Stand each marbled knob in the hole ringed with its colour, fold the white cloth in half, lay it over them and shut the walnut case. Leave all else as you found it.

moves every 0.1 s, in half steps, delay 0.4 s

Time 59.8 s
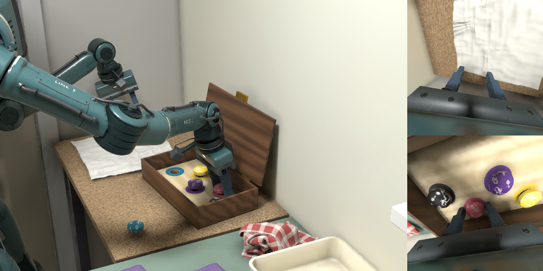C525 R507705615520597510453500588048e457632548 L441695698524597510405526482050e368667657

R457440467500490500500
R433470451500486500500
R418492441500484502500e484494408
R415500438500484502500
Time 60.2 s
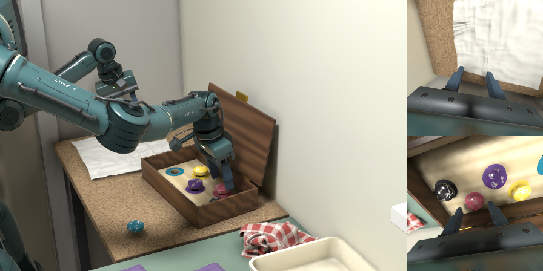C525 R506697614520597510452500588058e459629544 L441695698524597510405526482050e367667657

R415502438500482502500
R415502438500482502500
R414502440500482502500
R414502440500484502500
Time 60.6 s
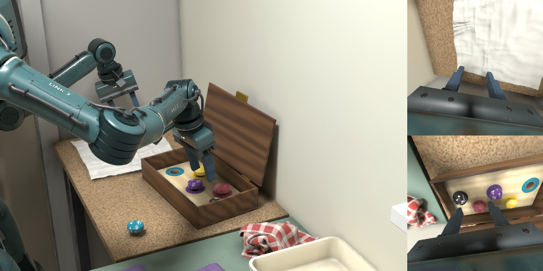C525 R493688604519597512444501583058e458627527 L441695698524597510405526482050e367667657

R418506441500484502500
R422510443500484502500
R444522459500488500500
R471536479500494500500
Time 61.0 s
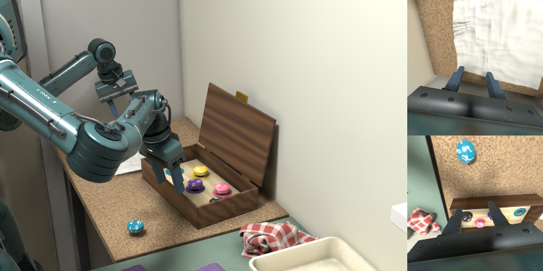C525 R472689589517597515432500574058e449625505 L441695698524597510405526482050e367667657

R489532492
hold
hold
hold
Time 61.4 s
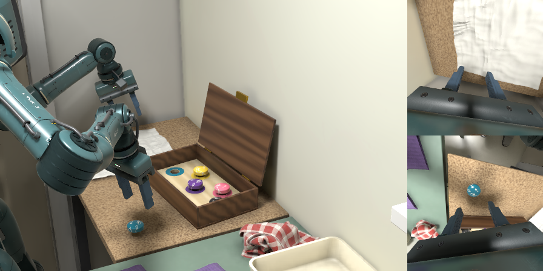C525 R458692578516597517425500567058e442624495 L441695698524597510405526482050e367667657

hold
hold
R502500500
hold
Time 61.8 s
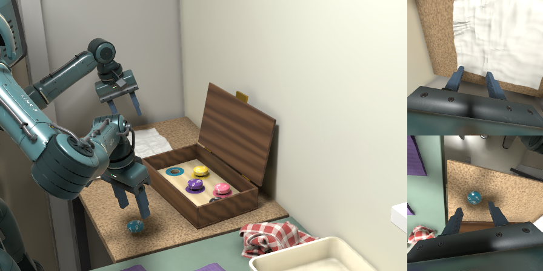C525 R458695577515597517425500566058e442624495 L441695698524597510405526482050e367667657

hold
R500514502
R500530502e501508506
R498540500e501508506
R500542498
R498538500
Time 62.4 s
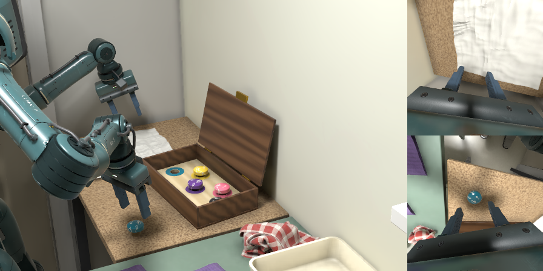C525 R458695577515597517425500566058e442624495 L441695698524597510405526482050e368667657

R500528502
R500516500
hold
R500500500
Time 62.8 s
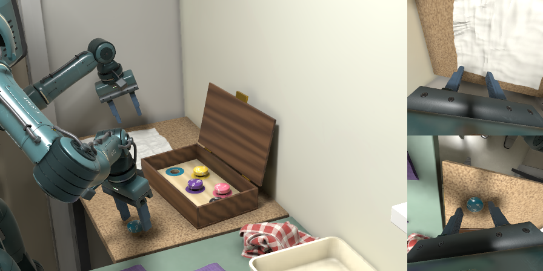C525 R458704577515597517425500567058e442627497 L441695698524597510405526482050e367667657

R500500500502500500466
hold
hold
hold
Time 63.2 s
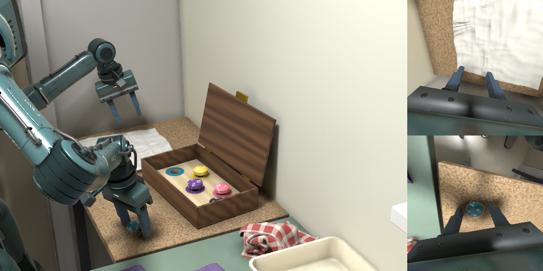C525 R458707578515597517425500566058e441628498 L441695698524597510405526482050e367667657

hold
hold
hold
hold
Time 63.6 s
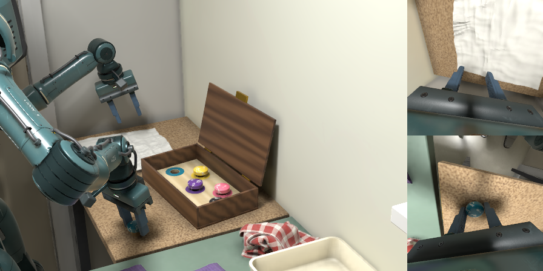C525 R458707578515597518425499566037e441628498 L441695698524597510405526482050e367667657

R500474500
R502448500
R503424505500498500500
R504412513500494500500
R511432536498482500500
R517462559498472502500
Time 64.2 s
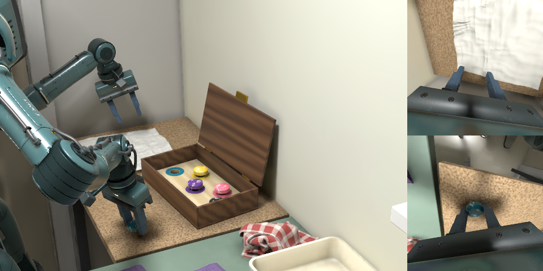C525 R458705578515597518425499566036e441627497 L441695698524597510405526482050e367667657

R521484570500466502500
R521496570500464500500
R521500570500466498500
R521500572502466498500e535500564
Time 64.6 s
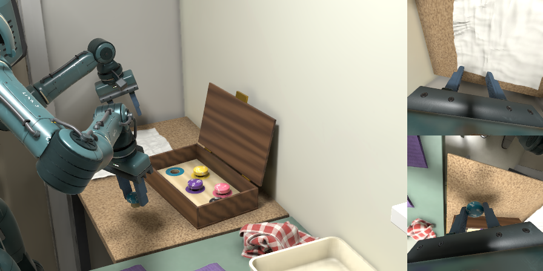C525 R459689581514597518421500561036e445623497 L441695698524597510405526482050e367667657

R521500572502466500500e532498566
R521500570500466500500
R521500570500464500500
R521500570500464500500
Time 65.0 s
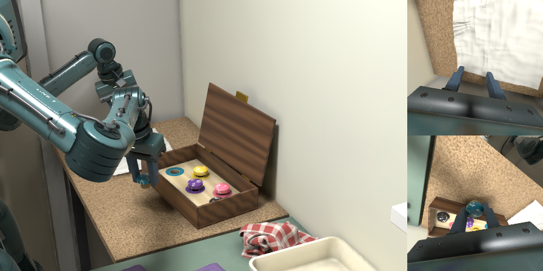C525 R464687599508597521407500536036e455625515 L441695698524597510405526482050e367667657

R521500570500466498500
R521500570500466498500
R519500570500466500500
R519500570502466500500
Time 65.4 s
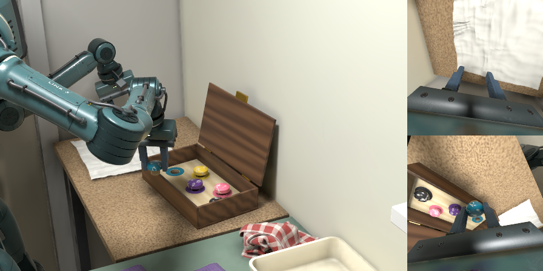C525 R468687615501598522400499509036e460625531 L441695698524597510405526482050e368667657

R521502570502466498500
R520510564500468498500
R515532549500476498500
R510552530500484500500
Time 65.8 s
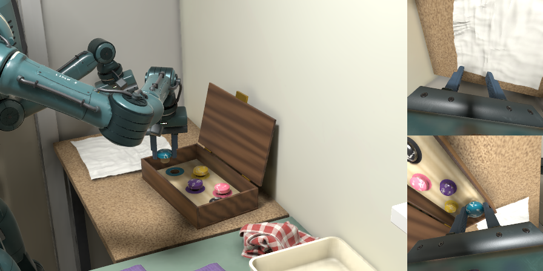C525 R472687631496598521402499483036e461624548 L441695698524597510405526482050e368667657

R504556511
R502546502
R500528498500500498500
hold
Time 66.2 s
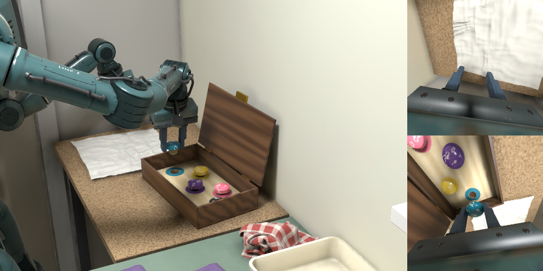C525 R476690643492598521407500463036e459624560 L441695698524597510405526482050e368667657

R500500500
hold
R500500500
R500504500
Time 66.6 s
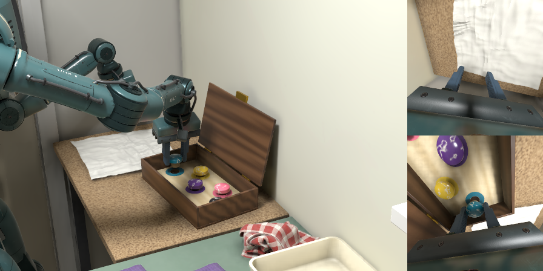C525 R476700644491598520408500460036e456628564 L441695698524597510405526482050e368667657

R498510502
R498512502
R500510500
R500510500
R500512500
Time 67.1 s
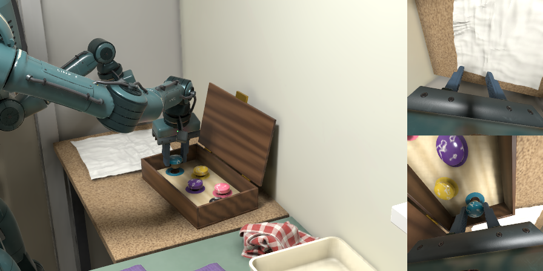C525 R476700644492598520408500460036e456628565 L441695698524597510405526482050e368667657

R500512500
R500512500
R500512500
R500514500
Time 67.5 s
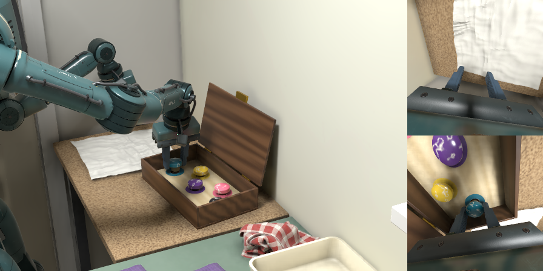C525 R476702644492598520408500460036e455629565 L441695698524597510405526482050e368667657

R500510500
R500500500
hold
hold
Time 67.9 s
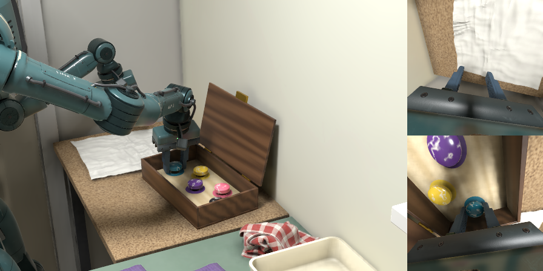C525 R476705644491598520408500460036e454630566 L441695698524597510405526482050e368667657

hold
hold
hold
R500500500500500500512
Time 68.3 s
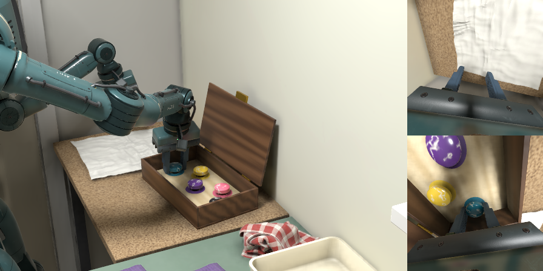C525 R476705644491598520408500460036e454630566 L441695698524597510405526482050e367667657

hold
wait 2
R500494500
R500476500
R500454500
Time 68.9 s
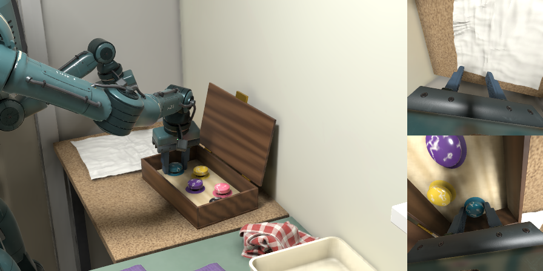C525 R476705644492598520408500460048e454630566 L441695698524597510405526482050e368667657

R491434505498502500500
R474426510494506499503
R448448522486512496500
R428478531483518495500 L496502501
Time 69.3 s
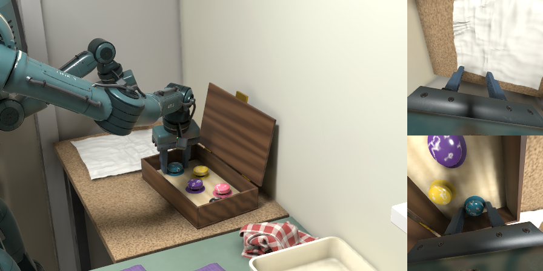C525 R476703644492598520408500460048e455630566 L441695698524597510405526482050e368667657

R415496537481520495500 L485512504497500506500
R420508534481520495500e474498565 L472522508496500512500
R435534526485516496500 L462532510495500517500
R454554519488510498500 L456534511493500519500
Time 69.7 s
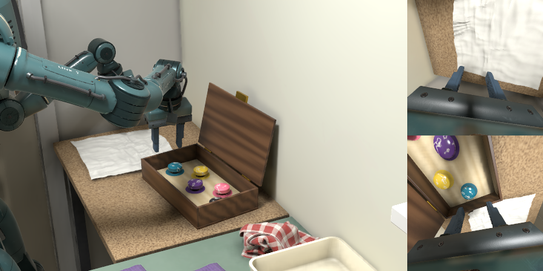C525 R468689648495599514406500467051e456625568 L441695698524597510405526482050e367667657

R474556510494506499500 L460530508494500515500
R493544503 L473520506496500510500
R500524498 L488510502
L496504501500500502500
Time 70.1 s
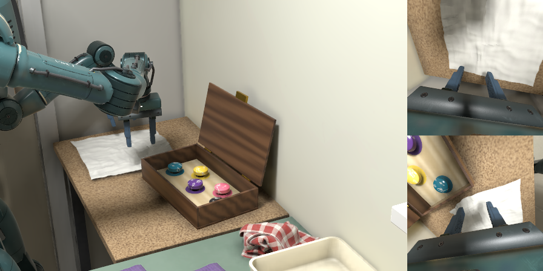C525 R452694654500600502402500480051e449627580 L434700700515599506403516482050e365667659

hold
hold
R500514502 L502512500497500506500
R500528502 L502526500496500510500
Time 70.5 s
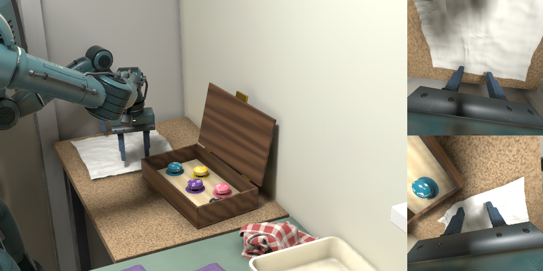C525 R450702655500600500402500481051e447629582 L429704701509600504402509481050e364667660

R500534500 L502532500496500510500
R500530498500500502500 L500530500496500510500
R500518500 L500516500
hold
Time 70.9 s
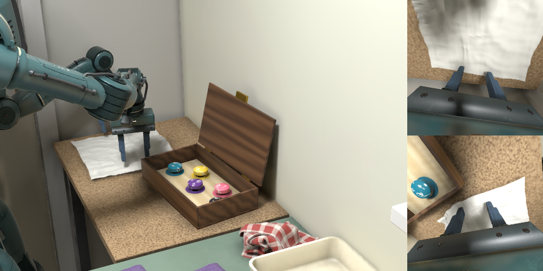C525 R450704655500600500402500481051e445630582 L429706701505600502402506481050e365667660

L500500500
hold
hold
hold
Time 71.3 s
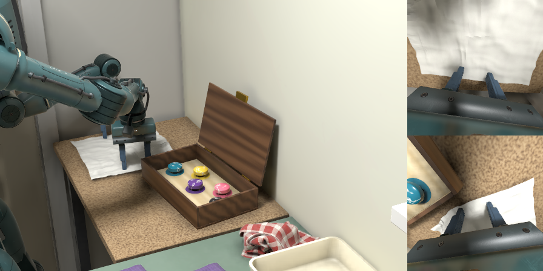C525 R450709655499600500402499481051e443632583 L429711701500600500402500481050e367667661

R500502500 L500502500
R500504500 L500504500
R500506500 L500506500
R500506500 L500506500
R500508500500500500497 L500508500
hold
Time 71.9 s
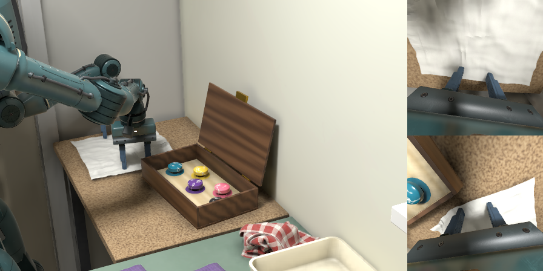C525 R450709655499600500402499481051e443632583 L429711701500600500402500481050e367667661

R498508500500500502490 L500508500498500500460
R496506499500498502490 L500508500498500500460
R496506499500500502490 L500506500500500500460
R498508500500500502490 L504506501500500498467
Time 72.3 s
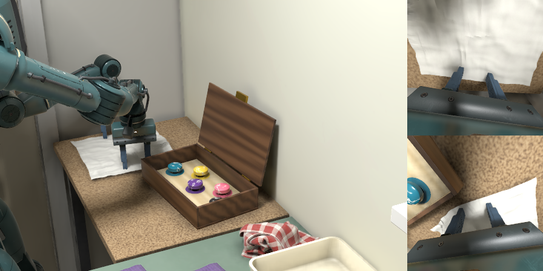C525 R450710655500600500402500481048e443632584 L429711701500600500402500481050e367667661

R498508500500500502490
R498506500500500502490 L504504501
R498506498500500502490
R498506498500500502490 L502506500500500498497
